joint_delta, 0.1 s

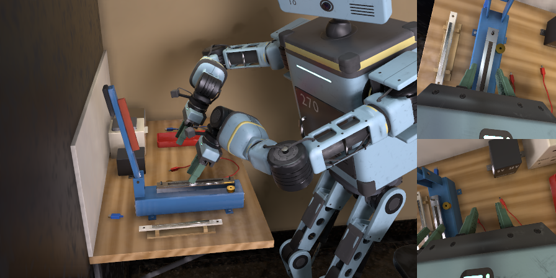R joints 85 60 -79 128 -132 87 83, 460 -277 158, 47 -12 -88, -26 -97 0, 40. L joints 85 2 -87 92 -141 85 74, 481 -101 112, 48 -13 -87, -26 -97 0, 43. Torso joints 474. Base. Camera 875 1023 811, -33 -84 -44, -93 38 -1

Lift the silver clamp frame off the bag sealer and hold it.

L485499487486484482501497 B500500500
